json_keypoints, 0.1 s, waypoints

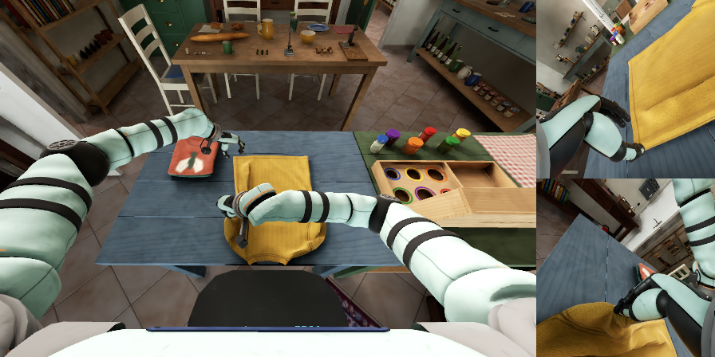R 338 120 890, 4 6 -100, 53 85 8, 0, tips 11 42 103, 18 37 104, 2 42 107. L 607 142 863, 1 0 -100, -46 89 0, 39, tips 13 -14 104, 18 -65 105, 4 -65 105. Base. Head 0 50. Camera 126 11 1394, 56 -1 -83, 0 -100 1
{"right": {"points": [332.7, 112.5, 1010.0, 332.6, 111.7, 889.6, 343.2, 128.6, 891.1], "thumb": [11.4, 41.7, 103.2], "index": [17.9, 37.0, 103.6], "middle": [2.0, 42.5, 106.9]}, "left": {"points": [606.4, 141.2, 982.9, 594.0, 167.7, 862.9, 620.7, 115.6, 862.9], "thumb": [12.7, -13.8, 104.4], "index": [17.7, -65.1, 105.0], "middle": [3.5, -64.9, 105.2]}, "base": [0.0, 0.0, 0.000], "head": [0.001, 0.872]}

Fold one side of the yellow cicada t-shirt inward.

{"right": {"points": [330.6, 88.2, 1016.4, 330.7, 89.2, 896.0, 341.1, 106.2, 897.8], "thumb": [18.7, 73.3, 80.4], "index": [13.8, 15.5, 89.9], "middle": [5.2, 27.0, 97.3]}, "left": {"points": [604.7, 142.1, 988.5, 591.5, 168.3, 868.5, 619.1, 116.4, 868.6], "thumb": [12.7, -13.4, 104.0], "index": [18.1, -64.4, 105.4], "middle": [3.8, -65.3, 104.6]}, "base": [-0.4, 0.0, 0.000], "head": [-0.015, 0.873]}
